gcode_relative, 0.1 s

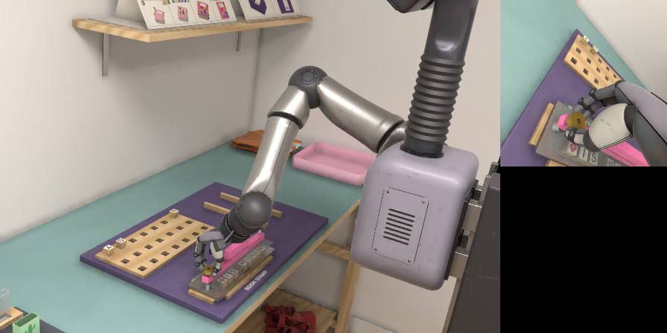R 428 -5 83, -1 1 -100, 96 -26 -1, 18, tips 12 23 104, 20 53 105, 5 54 105, -8 34 50. Base. Camera -90 898 726, 41 -84 -36, -87 -48 11

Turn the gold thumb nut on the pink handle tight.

G91 G1 X0.0 Y0.0 Z0.0 A-0.1 B0.0 C-11.2 S2.8
M100 (thumb) 0.6 2.0 -0.4
